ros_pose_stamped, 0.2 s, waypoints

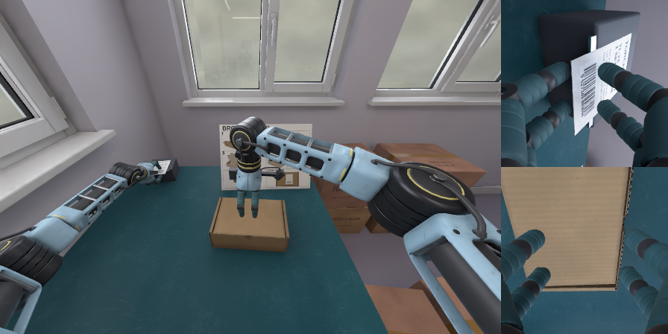R 488 48 170, 0 0 -100, -100 -3 0, 64, tips 19 -40 131, 19 40 131, -19 40 131, -19 -40 131. L 709 509 79, 79 19 -59, 57 14 81, 21, tips 19 18 131, 19 -19 131, -19 -19 131, -19 20 131. Base. Head 6 35. Camera 142 11 551, 81 8 -58, 10 -100 0
right_pose: {position: {x: 0.4882, y: 0.0480, z: 0.1703}, orientation: {x: 0.716, y: -0.698, z: 0.001, w: 0.000}}
right_gripper: {position: 0.0635}
right_thumb: {thumb_x: 0.0187, thumb_y: -0.0396, thumb_z: 0.1312}
right_index: {index_x: 0.0186, index_y: 0.0401, index_z: 0.1310}
right_middle: {middle_x: -0.0186, middle_y: 0.0399, middle_z: 0.1310}
right_ring: {ring_x: -0.0186, ring_y: -0.0398, ring_z: 0.1306}
left_pose: {position: {x: 0.7094, y: 0.5088, z: 0.0791}, orientation: {x: 0.549, y: 0.701, z: 0.358, w: 0.280}}
left_gripper: {position: 0.0212}
left_thumb: {thumb_x: 0.0187, thumb_y: 0.0184, thumb_z: 0.1311}
left_index: {index_x: 0.0186, index_y: -0.0190, index_z: 0.1311}
left_middle: {middle_x: -0.0186, middle_y: -0.0189, middle_z: 0.1311}
left_ring: {ring_x: -0.0186, ring_y: 0.0197, ring_z: 0.1307}
base: {forward: 0.0000, left: 0.0000, turn_left: 0.000}
head: {pan: 0.099, tilt: 0.617}

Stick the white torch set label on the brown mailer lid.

right_pose: {position: {x: 0.4883, y: 0.0480, z: 0.1703}, orientation: {x: 0.716, y: -0.698, z: 0.001, w: 0.000}}
right_gripper: {position: 0.0639}
right_thumb: {thumb_x: 0.0187, thumb_y: -0.0390, thumb_z: 0.1315}
right_index: {index_x: 0.0186, index_y: 0.0404, index_z: 0.1310}
right_middle: {middle_x: -0.0186, middle_y: 0.0403, middle_z: 0.1310}
right_ring: {ring_x: -0.0186, ring_y: -0.0394, ring_z: 0.1306}
left_gripper: {position: 0.0127}
left_thumb: {thumb_x: 0.0187, thumb_y: 0.0134, thumb_z: 0.1311}
left_index: {index_x: 0.0186, index_y: -0.0140, index_z: 0.1311}
left_middle: {middle_x: -0.0186, middle_y: -0.0139, middle_z: 0.1311}
left_ring: {ring_x: -0.0186, ring_y: 0.0157, ring_z: 0.1307}
head: {pan: 0.101, tilt: 0.618}
